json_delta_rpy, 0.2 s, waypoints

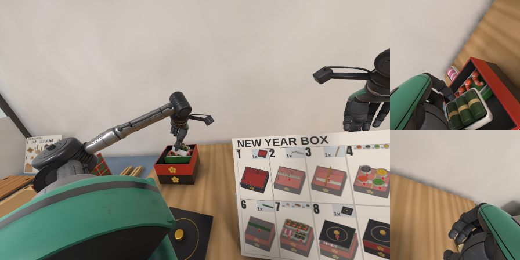R 657 135 237, 7 2 -100, 95 31 8, 18, tips 15 30 124, 20 63 125, 3 63 126, -13 63 122, -28 66 110. L 315 558 177, -38 21 -90, -64 -76 10, 33, tips 15 -15 124, 15 -80 125, 6 -45 63, -10 -42 56, -22 -42 51. Base. Head 57 17. Camera 141 79 448, 45 80 -39, 83 -54 -17

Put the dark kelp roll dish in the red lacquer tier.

{"right": {"position": {"x": -0.3, "y": 0.0, "z": 0.1}, "thumb": {"thumb_x": 0.0, "thumb_y": -0.3, "thumb_z": 0.2}, "index": {"index_x": 0.0, "index_y": 0.1, "index_z": 0.0}, "ring": {"ring_x": 0.0, "ring_y": 0.1, "ring_z": 0.0}, "little": {"little_x": 0.1, "little_y": 0.1, "little_z": 0.0}}, "left": {"position": {"x": -0.6, "y": -1.4, "z": -25.5}, "rotation": {"roll": 0.1, "pitch": -0.7, "yaw": -0.5}, "grip": 0.18, "thumb": {"thumb_x": 1.2, "thumb_y": -19.7, "thumb_z": -3.1}, "index": {"index_x": 1.9, "index_y": 19.8, "index_z": -3.1}, "middle": {"middle_x": 0.0, "middle_y": 0.0, "middle_z": -0.1}, "ring": {"ring_x": -0.5, "ring_y": 0.5, "ring_z": 0.5}, "little": {"little_x": 0.7, "little_y": 0.9, "little_z": 0.7}}, "head": {"pan": -0.1, "tilt": 0.0}}
